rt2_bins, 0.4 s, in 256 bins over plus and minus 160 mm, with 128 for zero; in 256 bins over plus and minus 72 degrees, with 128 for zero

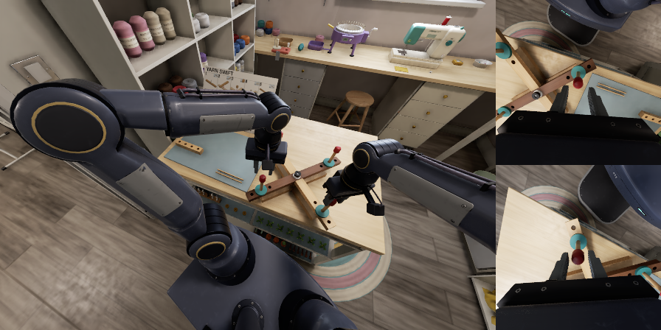R 372 -38 179, 0 0 -100, -74 68 0, 36. L 307 191 226, 0 0 -100, -46 89 0, 36. Base. Head 37 54. Camera 30 45 674, 47 36 -81, 61 -80 0

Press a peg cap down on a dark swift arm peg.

0 128 128 128 128 128 128 172 128 128 124 128 128 128 172 128 128 128 128 128
